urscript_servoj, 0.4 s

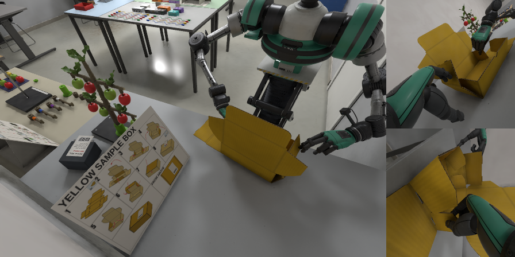R joints 62 50 -80 104 67 -22 -51, 530 -52 835, 63 12 -77, -5 99 11, 0, tips 14 44 123, 16 55 125, 7 45 63, -10 43 56, -22 42 51. L joints -20 33 20 121 92 -48 -57, 426 256 875, 43 -37 -82, -62 54 -57, 83, tips 15 2 125, 23 -96 126, 6 -96 125, -10 -40 66, -21 -40 59. Torso joints 252. Base. Camera 1005 168 1497, -49 -44 -75, -61 79 -6
servoj([1.0867, 0.8725, -1.3986, 1.8226, 1.1645, -0.3907, -0.8975]) # right
rq_move(255) # right
set_thumb([0.014, 0.044, 0.123]) # right
set_index([0.016, 0.055, 0.125]) # right
set_middle([0.007, 0.045, 0.063]) # right
set_ring([-0.010, 0.043, 0.056]) # right
set_little([-0.022, 0.042, 0.051]) # right
servoj([-0.3516, 0.5800, 0.3524, 2.1157, 1.6077, -0.8304, -0.9896]) # left
rq_move(34) # left
set_thumb([0.015, 0.002, 0.125]) # left
set_index([0.023, -0.096, 0.126]) # left
set_middle([0.006, -0.096, 0.125]) # left
set_ring([-0.010, -0.040, 0.066]) # left
set_little([-0.021, -0.040, 0.059]) # left
set_torso([0.252])
set_base([0.000, 0.000, 0.0000])

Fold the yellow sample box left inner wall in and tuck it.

servoj([1.0885, 0.8676, -1.4045, 1.8133, 1.1773, -0.3937, -0.9071]) # right
set_thumb([0.025, 0.079, 0.102]) # right
set_index([0.026, 0.014, 0.097]) # right
set_little([-0.021, 0.041, 0.052]) # right
servoj([-0.4771, 0.3567, 0.1626, 2.3149, 1.2154, -0.5591, -0.8360]) # left
set_thumb([0.015, 0.002, 0.124]) # left
set_index([0.023, -0.096, 0.125]) # left
set_middle([0.006, -0.096, 0.126]) # left
set_little([-0.022, -0.040, 0.059]) # left
set_base([0.000, 0.000, -0.0002])
